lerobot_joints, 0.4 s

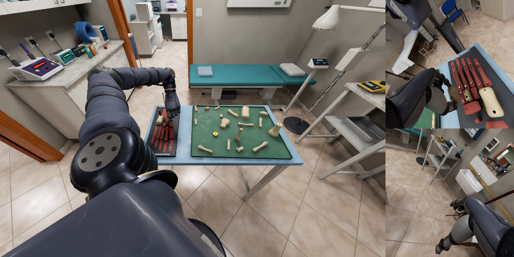R joints 40 124 -41 121 100 -46 23, 384 -492 285, 0 0 -100, 99 -17 0, 96, tips 15 -12 123, 21 106 124, 4 106 125, -13 107 122, -28 104 102. L joints 100 82 -119 70 125 -99 -136, 349 557 94, 0 0 -100, 49 87 0, 22, tips 15 -21 124, 15 -72 125, 7 -43 67, -10 -40 60, -20 -39 56. Torso joints 720. Base. Head 51 48. Camera 101 61 591, 43 52 -74, 77 -63 0
{"right_j1.pos": 40.2, "right_j2.pos": 123.7, "right_j3.pos": -41.3, "right_j4.pos": 121.0, "right_j5.pos": 100.0, "right_j6.pos": -45.5, "right_j7.pos": 23.1, "right_grip.pos": 100, "right_thumb_x.pos": 14.9, "right_thumb_y.pos": -12.0, "right_thumb_z.pos": 123.1, "right_index_x.pos": 21.1, "right_index_y.pos": 105.7, "right_index_z.pos": 124.2, "right_middle_x.pos": 3.9, "right_middle_y.pos": 106.3, "right_middle_z.pos": 125.3, "right_ring_x.pos": -12.5, "right_ring_y.pos": 106.7, "right_ring_z.pos": 121.6, "right_little_x.pos": -28.2, "right_little_y.pos": 104.4, "right_little_z.pos": 102.2, "left_j1.pos": 99.8, "left_j2.pos": 82.5, "left_j3.pos": -119.4, "left_j4.pos": 69.9, "left_j5.pos": 124.7, "left_j6.pos": -98.5, "left_j7.pos": -135.8, "left_grip.pos": 23, "left_thumb_x.pos": 14.8, "left_thumb_y.pos": -21.1, "left_thumb_z.pos": 124.5, "left_index_x.pos": 15.2, "left_index_y.pos": -72.3, "left_index_z.pos": 125.5, "left_middle_x.pos": 6.6, "left_middle_y.pos": -43.5, "left_middle_z.pos": 66.9, "left_ring_x.pos": -9.5, "left_ring_y.pos": -40.0, "left_ring_z.pos": 59.7, "left_little_x.pos": -20.2, "left_little_y.pos": -38.5, "left_little_z.pos": 56.0, "t1.pos": 720.4, "forward.pos": 0.0, "left.pos": 0.0, "turn_left.pos": 0.0, "pan.pos": 50.6, "tilt.pos": 47.6}

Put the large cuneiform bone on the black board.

{"right_j1.pos": 40.3, "right_j2.pos": 123.7, "right_j3.pos": -41.4, "right_j4.pos": 121.0, "right_j5.pos": 100.1, "right_j6.pos": -45.5, "right_j7.pos": 23.0, "right_grip.pos": 100, "right_thumb_x.pos": 14.9, "right_thumb_y.pos": -12.0, "right_thumb_z.pos": 123.1, "right_index_x.pos": 21.1, "right_index_y.pos": 105.6, "right_index_z.pos": 124.3, "right_middle_x.pos": 3.9, "right_middle_y.pos": 106.3, "right_middle_z.pos": 125.3, "right_ring_x.pos": -12.6, "right_ring_y.pos": 106.7, "right_ring_z.pos": 121.6, "right_little_x.pos": -28.2, "right_little_y.pos": 104.3, "right_little_z.pos": 102.2, "left_j1.pos": 96.9, "left_j2.pos": 80.7, "left_j3.pos": -120.1, "left_j4.pos": 68.0, "left_j5.pos": 123.2, "left_j6.pos": -98.4, "left_j7.pos": -142.1, "left_grip.pos": 7, "left_thumb_x.pos": 15.2, "left_thumb_y.pos": -28.5, "left_thumb_z.pos": 122.7, "left_index_x.pos": 15.2, "left_index_y.pos": -64.5, "left_index_z.pos": 123.7, "left_middle_x.pos": 6.6, "left_middle_y.pos": -43.5, "left_middle_z.pos": 66.8, "left_ring_x.pos": -9.7, "left_ring_y.pos": -40.0, "left_ring_z.pos": 59.1, "left_little_x.pos": -19.5, "left_little_y.pos": -38.6, "left_little_z.pos": 56.4, "t1.pos": 720.4, "forward.pos": -0.1, "left.pos": 0.0, "turn_left.pos": 0.0, "pan.pos": 50.5, "tilt.pos": 47.6}
